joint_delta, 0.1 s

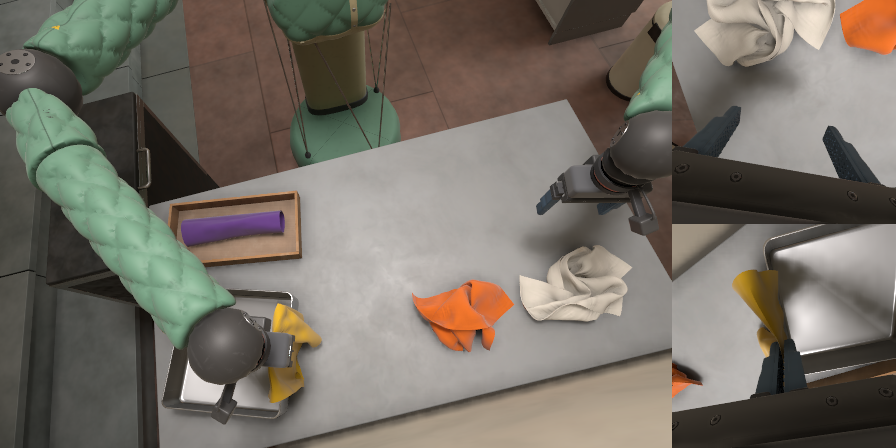R joints 104 35 -108 71 104 -84 49, 972 -281 167, 0 0 -100, -28 -96 0, 3. L joints 103 49 -101 93 -82 88 -151, 848 308 168, 0 0 -100, -25 -97 0, 96. Torso joints 569. Base. Camera 1028 -109 830, -36 -2 -93, 21 97 -10

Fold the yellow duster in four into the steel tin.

R491523503511490511490502
